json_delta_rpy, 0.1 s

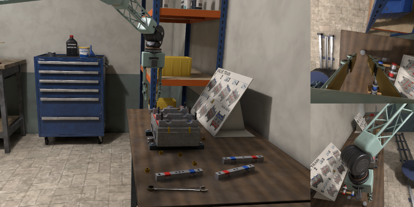R 812 -721 103, -2 1 -100, 0 -100 -1, 48. Base. Camera -716 -543 427, 96 -13 -23, -12 -99 3

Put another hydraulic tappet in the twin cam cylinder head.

{"arm": {"position": {"x": 2.3, "y": 0.3, "z": -6.2}}}
